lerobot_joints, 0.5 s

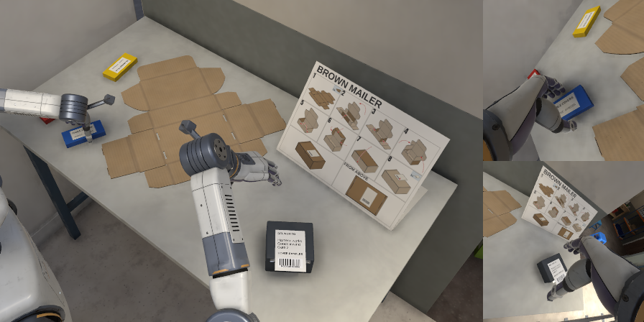R joints 103 31 -71 97 -110 98 -119, 579 -102 293, 0 0 -100, 100 0 0, 96, tips 15 -12 123, 21 106 124, 4 106 125, -13 107 122, -28 104 102. L joints 60 90 -71 124 51 -98 117, 388 508 30, 0 0 -100, -12 -99 0, 71, tips 15 -4 125, 21 -90 126, 4 -90 125, -12 -91 122, -28 -92 108. Torso joints 579. Base. Camera 206 -643 1219, 34 51 -79, 83 -55 0
{"right_j1.pos": 103.1, "right_j2.pos": 31.1, "right_j3.pos": -70.7, "right_j4.pos": 96.7, "right_j5.pos": -109.6, "right_j6.pos": 98.3, "right_j7.pos": -119.3, "right_grip.pos": 100, "right_thumb_x.pos": 15.0, "right_thumb_y.pos": -12.0, "right_thumb_z.pos": 123.1, "right_index_x.pos": 21.1, "right_index_y.pos": 105.6, "right_index_z.pos": 124.2, "right_middle_x.pos": 4.0, "right_middle_y.pos": 106.3, "right_middle_z.pos": 125.3, "right_ring_x.pos": -12.5, "right_ring_y.pos": 106.7, "right_ring_z.pos": 121.6, "right_little_x.pos": -28.1, "right_little_y.pos": 104.4, "right_little_z.pos": 102.2, "left_j1.pos": 60.3, "left_j2.pos": 90.5, "left_j3.pos": -71.0, "left_j4.pos": 123.9, "left_j5.pos": 51.3, "left_j6.pos": -98.3, "left_j7.pos": 117.1, "left_grip.pos": 74, "left_thumb_x.pos": 15.3, "left_thumb_y.pos": -4.4, "left_thumb_z.pos": 124.6, "left_index_x.pos": 20.9, "left_index_y.pos": -89.9, "left_index_z.pos": 125.5, "left_middle_x.pos": 4.2, "left_middle_y.pos": -90.5, "left_middle_z.pos": 125.2, "left_ring_x.pos": -12.3, "left_ring_y.pos": -91.3, "left_ring_z.pos": 121.5, "left_little_x.pos": -27.7, "left_little_y.pos": -92.3, "left_little_z.pos": 108.1, "t1.pos": 578.5, "forward.pos": 0.0, "left.pos": 0.0, "turn_left.pos": 0.0}

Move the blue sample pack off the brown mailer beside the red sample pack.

{"right_j1.pos": 103.1, "right_j2.pos": 31.1, "right_j3.pos": -70.7, "right_j4.pos": 96.7, "right_j5.pos": -109.6, "right_j6.pos": 98.3, "right_j7.pos": -119.3, "right_grip.pos": 100, "right_thumb_x.pos": 14.9, "right_thumb_y.pos": -12.0, "right_thumb_z.pos": 123.1, "right_index_x.pos": 21.1, "right_index_y.pos": 105.6, "right_index_z.pos": 124.3, "right_middle_x.pos": 3.9, "right_middle_y.pos": 106.3, "right_middle_z.pos": 125.3, "right_ring_x.pos": -12.6, "right_ring_y.pos": 106.7, "right_ring_z.pos": 121.6, "right_little_x.pos": -28.1, "right_little_y.pos": 104.3, "right_little_z.pos": 102.2, "left_j1.pos": 59.7, "left_j2.pos": 90.3, "left_j3.pos": -71.5, "left_j4.pos": 123.7, "left_j5.pos": 50.7, "left_j6.pos": -97.7, "left_j7.pos": 117.7, "left_grip.pos": 75, "left_thumb_x.pos": 15.4, "left_thumb_y.pos": -3.6, "left_thumb_z.pos": 124.6, "left_index_x.pos": 20.9, "left_index_y.pos": -89.5, "left_index_z.pos": 125.5, "left_middle_x.pos": 4.1, "left_middle_y.pos": -90.9, "left_middle_z.pos": 125.2, "left_ring_x.pos": -12.4, "left_ring_y.pos": -91.1, "left_ring_z.pos": 121.6, "left_little_x.pos": -27.5, "left_little_y.pos": -92.1, "left_little_z.pos": 108.4, "t1.pos": 578.5, "forward.pos": 0.0, "left.pos": 0.0, "turn_left.pos": 0.0}
